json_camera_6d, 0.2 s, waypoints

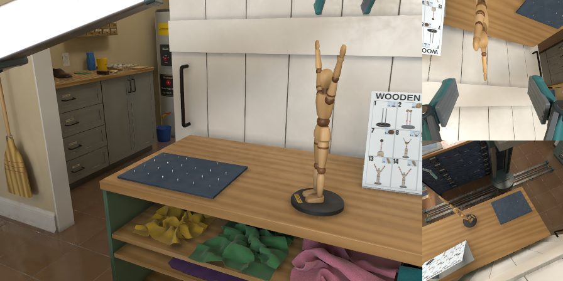R 254 -258 721, 0 49 87, -100 1 -1, 80. Base. Camera 474, -2 -95 -30
{"arm": {"position": [0.254, -0.258, 0.721], "rotation": [0.014, 0.873, -0.488, -1.000, 0.012, -0.007], "gripper": 0.080}, "base": [0.000, 0.000, 0.000]}

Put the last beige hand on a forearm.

{"arm": {"position": [0.254, -0.251, 0.723], "rotation": [0.012, 0.873, -0.487, -1.000, 0.009, -0.008], "gripper": 0.081}, "base": [0.000, 0.000, 0.000]}
